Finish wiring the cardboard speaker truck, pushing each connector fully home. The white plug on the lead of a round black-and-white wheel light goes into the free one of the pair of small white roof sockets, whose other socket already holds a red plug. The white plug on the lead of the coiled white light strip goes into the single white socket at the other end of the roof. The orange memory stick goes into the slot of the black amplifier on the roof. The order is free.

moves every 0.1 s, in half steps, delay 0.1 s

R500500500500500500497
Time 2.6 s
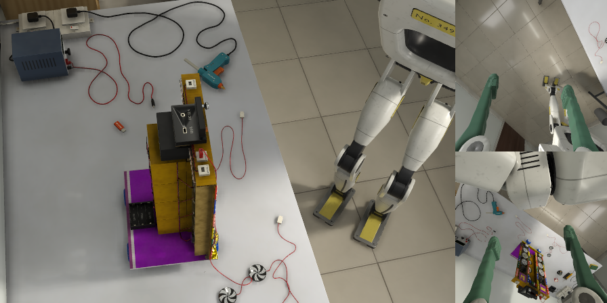C557 R587705543500600500585500447124e575677619 L699735360500600500415500553124e692690432

R492506498502506496500
R482514495503514488495e462510492
R459528490507528474500e419526482
R435544483512546459497e405538483
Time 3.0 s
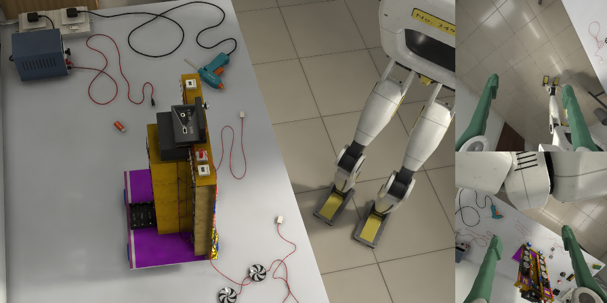C557 R585707543506600501580496441117e572678618 L700735360500600500415500553124e692689432

R417556476515558451500e419540490
R409562475515566447497e438538497
R409564475515570449500e452536503
R409566475515572451496e464530502
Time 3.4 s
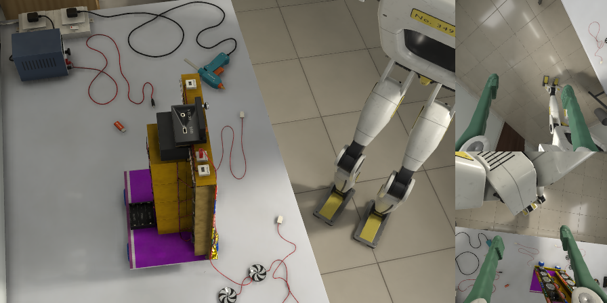C557 R566719538544590501541481411111e554686616 L699735360500600500415500553124e692689432

R407570475518572453500e472522501
R405572475516572455497e480516501
R403574477514572457500e486514503
R403576481514574461497e490512505
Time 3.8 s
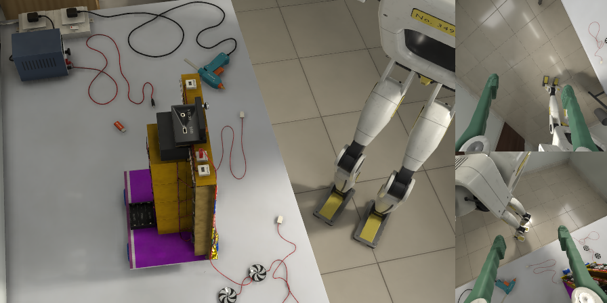C557 R546735532569570480484489402104e546694616 L699735360500600500415500553124e692689432

R407580483514572463500e492512504
R409584487510570467497e494512506
R411588491506570470500
R414592495505568474496
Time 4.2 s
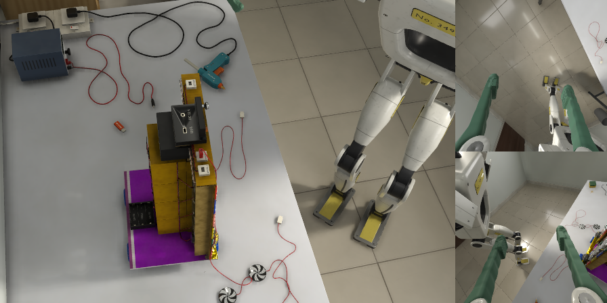C557 R527753529569552449436509424098e542699618 L699735360500600500415500553124e692689432

R416596496503564478500
R420602500501560482497
R424604502497556490500
R426606504496552496497
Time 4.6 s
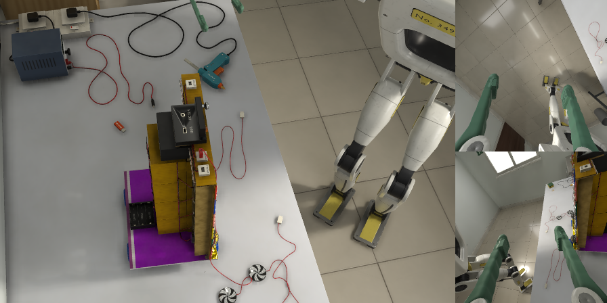C557 R509775528548542423412524459091e540705621 L699735360500600500415500553124e692690432

R426606502498548500500
R426606496500544504497
R423606492502540508500
R421604488505538510496
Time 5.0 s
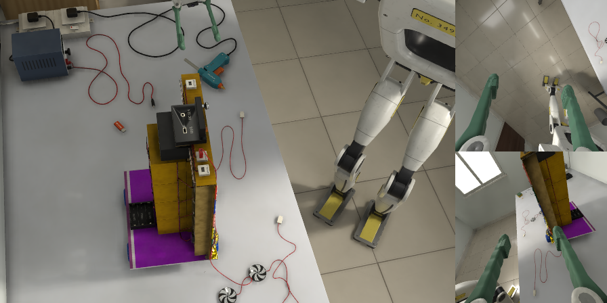C557 R494798528520541411404525490085e535713622 L699735360500600500415500553124e692690432

R417600484509538512500
R413596481513536511497
R411594481517534511500
R409594481519534509497
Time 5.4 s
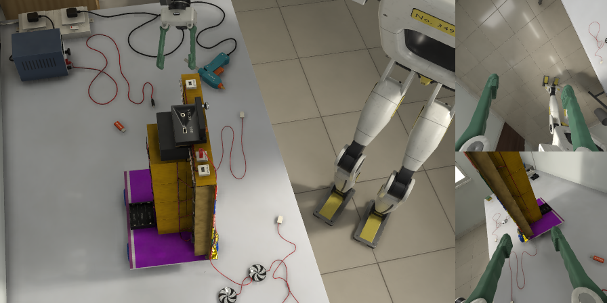C557 R477820525495547412403519516078e527725619 L699735360500600500415500553124e692690432

R407594485520534507500
R407592489520532505497
R407590493522530505500
R408592499524528503500
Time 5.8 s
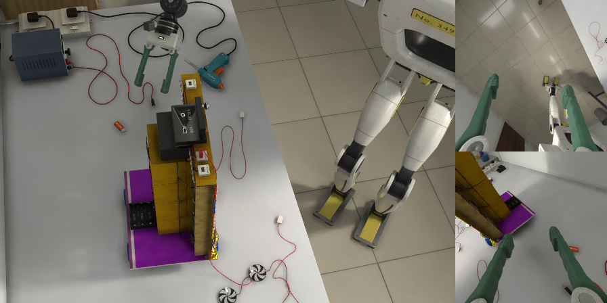C557 R458841522474558423409513540072e521740617 L699735360500600500415500553124e692690432

R410592507524528501500
R413592517526528499500
R421590520524524499500
R435588517522520497500
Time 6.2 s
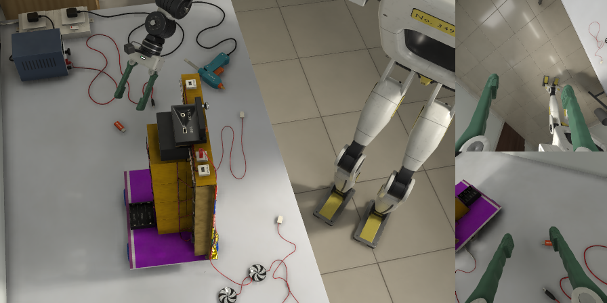C557 R439862524462570440418505558072e519765615 L699735360500600500415500553124e692690432

R452578511516516499500
R468562502510510499500
R480542499508506502500
R488524499
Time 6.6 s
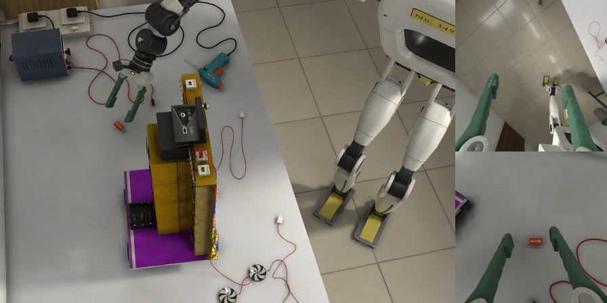C557 R431878526459576450424502565072e519785605 L699735360500600500415500553124e692690432

R494512500
hold
hold
R500498498
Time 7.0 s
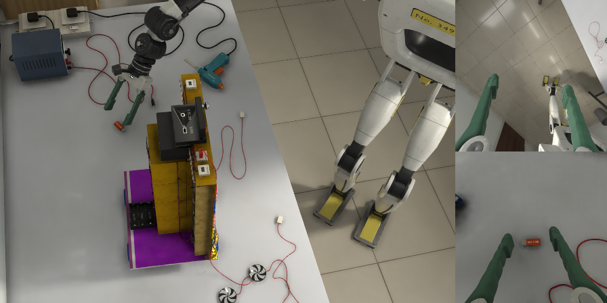C557 R430881526458577452425500566072e519789602 L699735360500600500415500553124e692690432

hold
hold
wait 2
R500514496500504500500
R500530492500510498497
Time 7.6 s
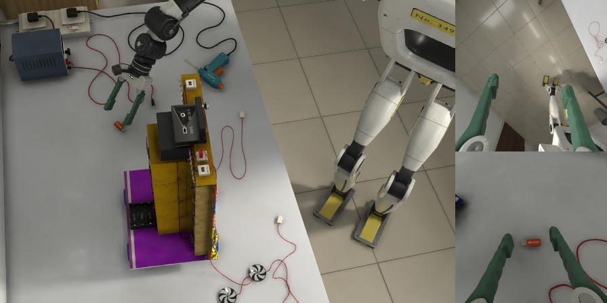C557 R430881526457577452425500566072e519789602 L699735360500600500415500553124e692690432

R499542490498512498500
R498542492500512500495
R500540494500508500500
R498530496500504502497
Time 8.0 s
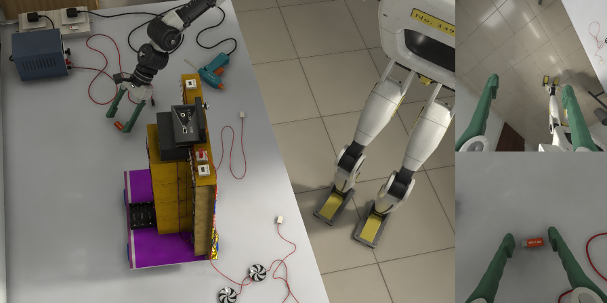C557 R430890524455577455430501572067e520794598 L699735360500600500415500553124e692690432

R496520498
R498512498
R498508498
hold
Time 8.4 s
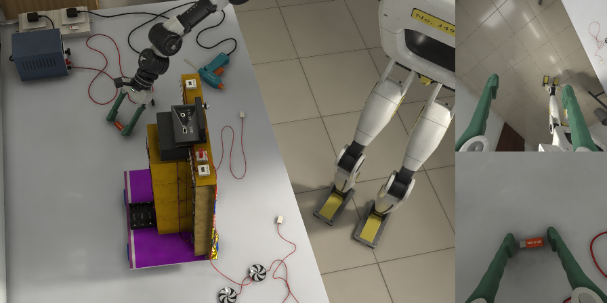C557 R429893524453576456431500573064e521798595 L700735360500600500415500553124e692690432

hold
R500504498
R500500498500500498490
R500500498500500500490
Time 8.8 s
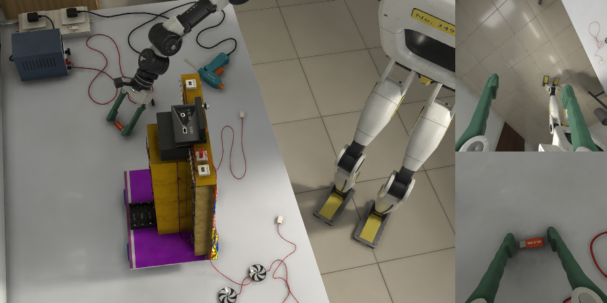C557 R429893524453577456431500573064e521798595 L699735360500600500415500553124e692690432

R500500498500500500480
hold
R500500500
hold
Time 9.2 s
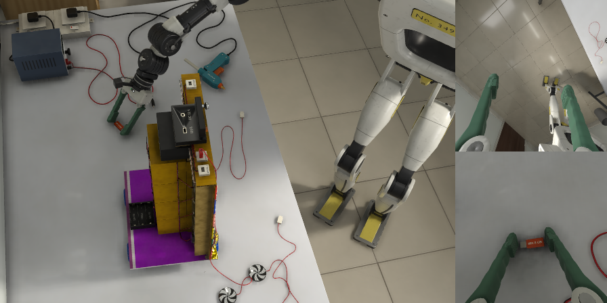C557 R429893523454577456431500573051e521798595 L699735360500600500415500553124e692690432

hold
hold
R500500500500500500496
hold
hold
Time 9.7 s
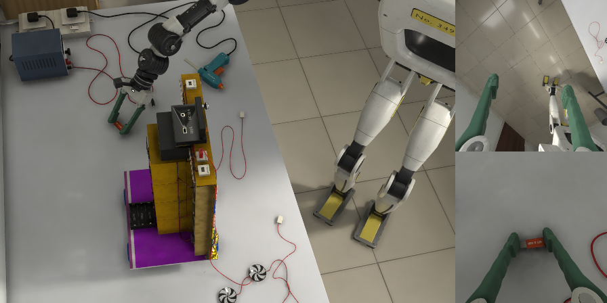C557 R429893523454577456431500573046e521798595 L699735360500600500415500553124e692690432

hold
hold
R500502502
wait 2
R500494500500504500500
R502486502500512500500
R502484504500530500500
R504488508500550500500
